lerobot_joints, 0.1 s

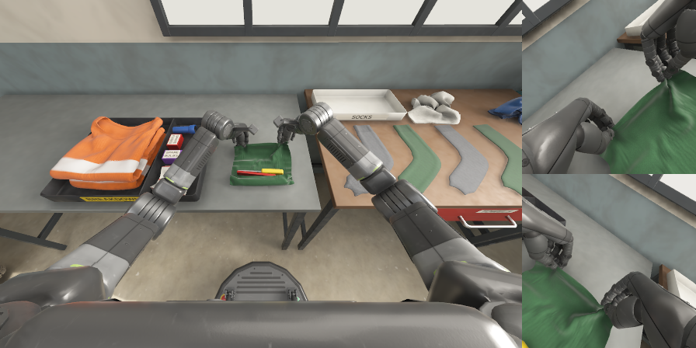R joints 54 23 -48 84 39 -67 33, 602 -83 63, 0 18 -98, 98 21 4, 0, tips 14 48 121, 22 54 126, 3 54 125, -13 48 122, -28 50 110. L joints 46 12 -36 81 24 -72 24, 606 71 37, 1 -11 -99, -98 20 -4, 0, tips 14 -48 120, 21 -57 126, 4 -55 124, -13 -50 122, -28 -53 109. Torso joints 282. Base. Head 0 52. Camera 92 0 562, 57 0 -82, 0 -100 0
{"right_j1.pos": 53.7, "right_j2.pos": 23.0, "right_j3.pos": -47.6, "right_j4.pos": 84.0, "right_j5.pos": 38.9, "right_j6.pos": -67.4, "right_j7.pos": 32.9, "right_grip.pos": 0, "right_thumb_x.pos": 13.9, "right_thumb_y.pos": 48.0, "right_thumb_z.pos": 120.6, "right_index_x.pos": 22.3, "right_index_y.pos": 53.8, "right_index_z.pos": 125.8, "right_middle_x.pos": 2.6, "right_middle_y.pos": 54.3, "right_middle_z.pos": 124.7, "right_ring_x.pos": -12.6, "right_ring_y.pos": 47.9, "right_ring_z.pos": 121.7, "right_little_x.pos": -28.0, "right_little_y.pos": 49.5, "right_little_z.pos": 109.6, "left_j1.pos": 46.0, "left_j2.pos": 12.4, "left_j3.pos": -35.6, "left_j4.pos": 81.1, "left_j5.pos": 24.1, "left_j6.pos": -72.0, "left_j7.pos": 24.3, "left_grip.pos": 0, "left_thumb_x.pos": 14.1, "left_thumb_y.pos": -48.5, "left_thumb_z.pos": 120.5, "left_index_x.pos": 20.9, "left_index_y.pos": -57.3, "left_index_z.pos": 125.7, "left_middle_x.pos": 3.8, "left_middle_y.pos": -55.3, "left_middle_z.pos": 124.1, "left_ring_x.pos": -12.6, "left_ring_y.pos": -50.2, "left_ring_z.pos": 121.6, "left_little_x.pos": -27.8, "left_little_y.pos": -53.0, "left_little_z.pos": 108.9, "t1.pos": 282.1, "forward.pos": 0.0, "left.pos": 0.0, "turn_left.pos": 0.0, "pan.pos": 0.1, "tilt.pos": 52.0}

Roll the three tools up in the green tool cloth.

{"right_j1.pos": 53.7, "right_j2.pos": 23.0, "right_j3.pos": -47.6, "right_j4.pos": 84.0, "right_j5.pos": 38.9, "right_j6.pos": -67.4, "right_j7.pos": 33.0, "right_grip.pos": 0, "right_thumb_x.pos": 21.2, "right_thumb_y.pos": 80.2, "right_thumb_z.pos": 98.8, "right_index_x.pos": 18.5, "right_index_y.pos": 27.6, "right_index_z.pos": 111.9, "right_middle_x.pos": 4.7, "right_middle_y.pos": 41.7, "right_middle_z.pos": 118.3, "right_ring_x.pos": -12.6, "right_ring_y.pos": 47.8, "right_ring_z.pos": 121.7, "right_little_x.pos": -27.9, "right_little_y.pos": 49.5, "right_little_z.pos": 109.6, "left_j1.pos": 46.2, "left_j2.pos": 12.8, "left_j3.pos": -34.8, "left_j4.pos": 82.5, "left_j5.pos": 25.5, "left_j6.pos": -73.6, "left_j7.pos": 24.5, "left_grip.pos": 0, "left_thumb_x.pos": 21.2, "left_thumb_y.pos": -80.3, "left_thumb_z.pos": 99.2, "left_index_x.pos": 19.6, "left_index_y.pos": -31.4, "left_index_z.pos": 113.1, "left_middle_x.pos": 4.8, "left_middle_y.pos": -44.3, "left_middle_z.pos": 118.7, "left_ring_x.pos": -12.6, "left_ring_y.pos": -51.0, "left_ring_z.pos": 121.6, "left_little_x.pos": -27.7, "left_little_y.pos": -53.0, "left_little_z.pos": 108.9, "t1.pos": 282.1, "forward.pos": -0.1, "left.pos": 0.0, "turn_left.pos": 0.0, "pan.pos": 0.1, "tilt.pos": 52.0}
